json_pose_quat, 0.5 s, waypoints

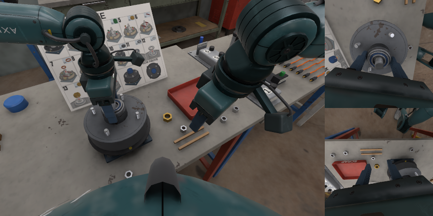R 321 -90 176, 16 15 -98, -68 73 0, 46. L 394 135 129, 0 -1 -100, -99 -14 0, 66. Base. Camera 108 0 452, 66 0 -75, 0 -100 0
{"right": {"position": [0.321, -0.090, 0.176], "rotation": [0.102, -0.365, 0.925, 0.039], "gripper": 0.046}, "left": {"position": [0.394, 0.135, 0.129], "rotation": [0.003, 0.756, -0.655, 0.000], "gripper": 0.066}, "base": [0.000, 0.000, 0.000]}

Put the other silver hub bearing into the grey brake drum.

{"right": {"position": [0.321, -0.091, 0.176], "rotation": [0.100, -0.368, 0.923, 0.039]}, "left": {"position": [0.395, 0.135, 0.129], "rotation": [0.003, 0.709, -0.705, 0.000], "gripper": 0.050}, "base": [0.000, 0.000, 0.001]}
